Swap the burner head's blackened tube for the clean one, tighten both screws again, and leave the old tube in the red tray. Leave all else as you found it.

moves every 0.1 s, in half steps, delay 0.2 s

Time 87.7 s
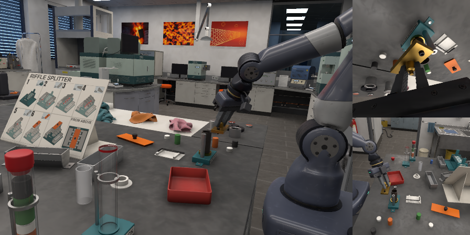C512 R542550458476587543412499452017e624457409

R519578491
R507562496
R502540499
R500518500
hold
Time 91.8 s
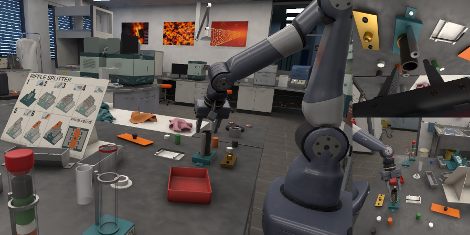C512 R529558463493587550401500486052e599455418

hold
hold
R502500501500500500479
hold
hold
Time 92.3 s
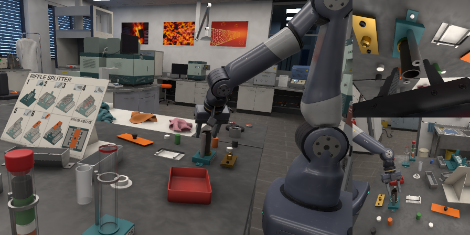C512 R529561463493586550401500486052e595455418

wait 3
R502498501500500500495
hold
hold
R499500502
hold
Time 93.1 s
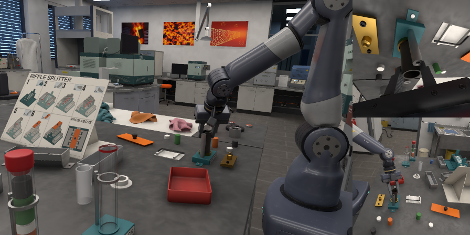C512 R529561463493586550401500486035e596455418

hold
hold
R500480500
R500460500
R502442501
R502432501
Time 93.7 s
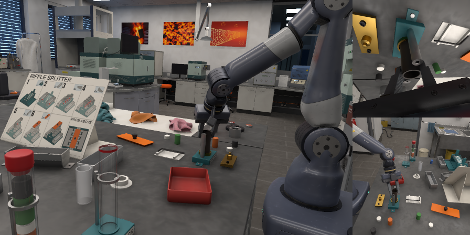C512 R529558463493587550401500486035e598455418

R500424500
R499424496500498500490
R496430484500492500500
R490440468500484500500
R481466449500472500500
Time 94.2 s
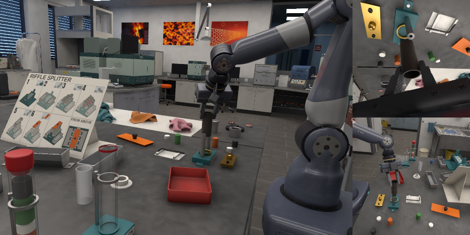C512 R529540462492587549401500485035e610455415

R475492428500462500500
R471520411500454500500
R466538399500446500500
R465548395498444499500
R465550390498442499500
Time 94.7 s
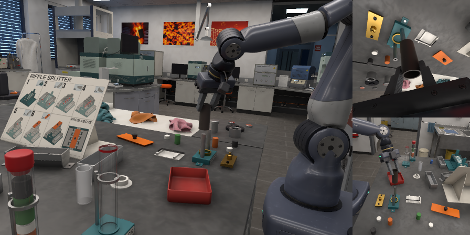C512 R524535446479586546409500458035e615455416

R466550391498444499500
R469548396498446499500
R472542409498452501500
R478534425498460501500
R484524446498472499500
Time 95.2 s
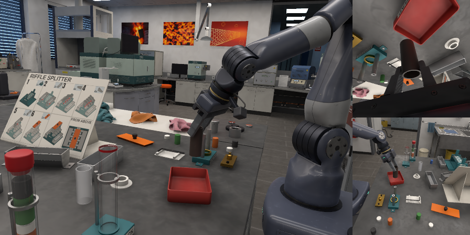C512 R515548417460586530442501419035e610455418

R489516464498482499500
R495508482
R499502496500496500500
hold
hold
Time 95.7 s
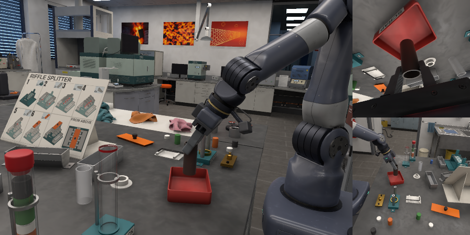C512 R511554404454587519462500408035e604455416

R501512502
R501528502499502502500
R501536502
R502540501
R502532501
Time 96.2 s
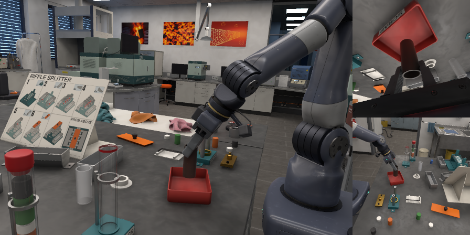C512 R511556404453586519462500407035e602455415

R502522501
R501514502
R501514502500500500519
hold
R500502500
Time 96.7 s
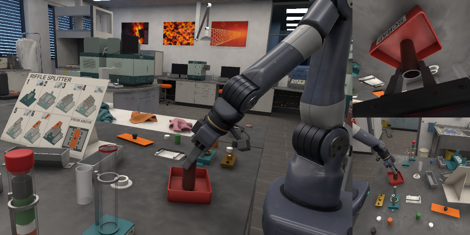C512 R511564404453586519462500408035e596455413

hold
hold
hold
R501482502
R499464502
R492452498500498500500
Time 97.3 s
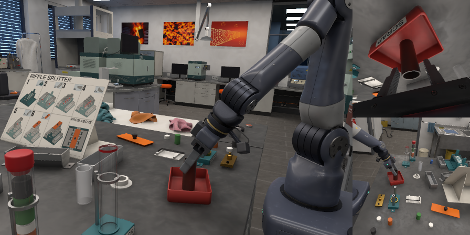C512 R511565404453586519462500408054e596455413

R479452494500496500522
R450460486500492500500
R424474476500488500500
R403486468500484500500
R391494465499482502500
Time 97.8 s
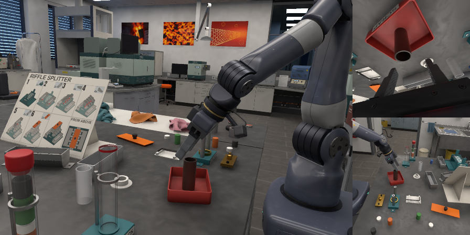C512 R505555402452586518465500406066e598455414

R388498464499480502500
R389498465501480502500
R388498464501482504500
R391498465499482504500
R403500468499484502500
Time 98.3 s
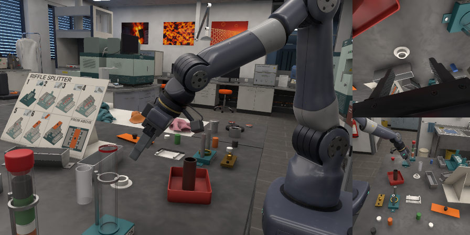C512 R477553392450586510481500402076e576459408

R418500473499486502500
R445504482499490502500
R467506491499494502500
R487502496
R498500499
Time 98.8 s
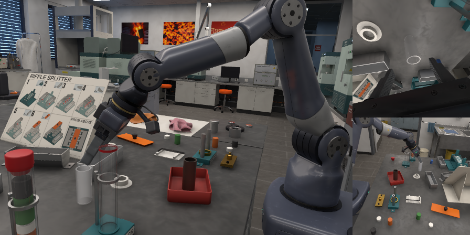C512 R452554384448586503495500400076e556469403

hold
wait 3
R504496501
hold
hold
hold
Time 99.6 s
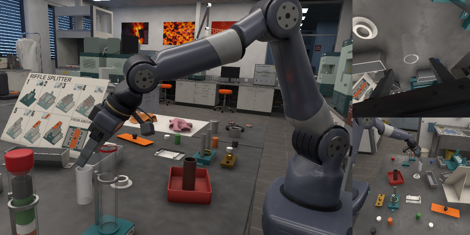C512 R451554384448585502495500400076e556469403

R492514500500498500476
R482530499
R481538501
R487538501
R496536501
R499530502
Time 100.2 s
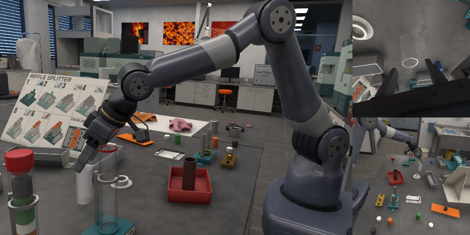C512 R448560383448585502496500400056e552472403

R502518501
R502504501
hold
R504496501500500500479
hold
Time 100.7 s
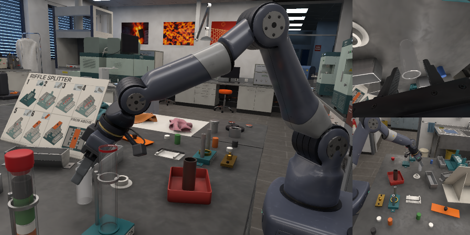C512 R447566383448585502496500400052e549475402

R502498501
hold
hold
hold
R501498502499500502494
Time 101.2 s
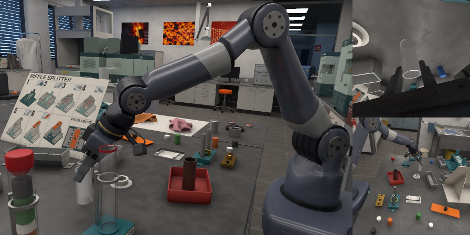C512 R447566383448585502496500400035e549475402

hold
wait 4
R503484503
R509468507500502500490
R523458521500510500500
R541460539500520500500
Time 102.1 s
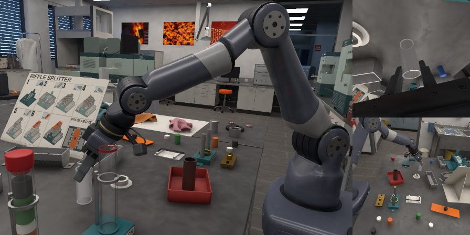C512 R447565384447585502496500400035e550474402

R560458561500528500500
R576458576500536500500
R586458585500542500500
R590460588501544498500
R591462588501544498500
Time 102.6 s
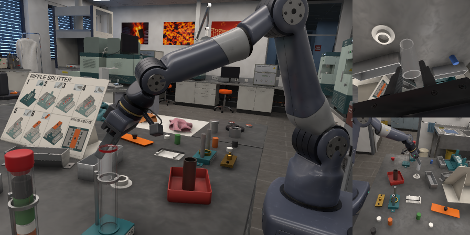C512 R459554396449585512476499403035e562465407

R590462588500544500500
R591462588500546500500
R593462589501546498500
R591462588501544498500
R591462588502544499500
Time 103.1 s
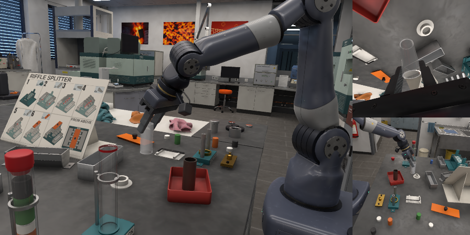C512 R483544419458585531439499421035e583457413

R592462586502544501500
R594460587500544500500
R592462586501544498500
R591466584501544498500
R581482573501540498500
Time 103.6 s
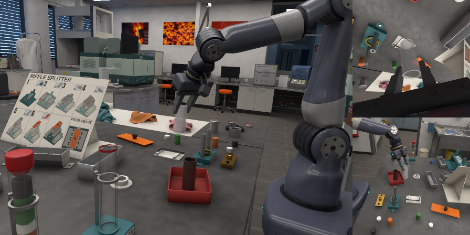C512 R509533445475585546411499454035e605455416

R567498563500534500500
R549522547500524500500
R534544533501516498500
R520560518501510498500
R510568509
